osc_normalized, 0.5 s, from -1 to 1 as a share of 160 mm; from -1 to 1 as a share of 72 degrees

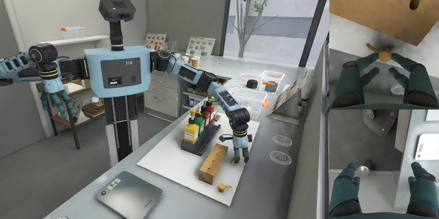R 280 -300 303, 0 0 -100, 83 56 0, 112, tips 19 -66 131, 19 66 131, -19 66 131, -19 -66 131. L 569 432 40, 11 17 -98, -83 56 1, 24, tips 19 22 130, 19 -19 130, -19 -19 129, -19 18 129. Base. Camera 1114 -191 667, -82 35 -45, 39 92 0

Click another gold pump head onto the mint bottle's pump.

[0.000, 0.000, 0.000, 0.000, 0.000, 0.000, -1.00, 0.000, 0.000, 0.000, 0.000, 0.000, 0.000, 0.000, 0.000, 0.000, 0.000, 0.000, 0.000, -0.001, 0.001, -0.003, 0.000, 0.000, 0.000, 0.45, 0.000, 0.031, 0.008, 0.000, -0.046, 0.012, 0.000, 0.010, 0.016, 0.000, -0.009, 0.016, 0.000, 0.000, 0.000]
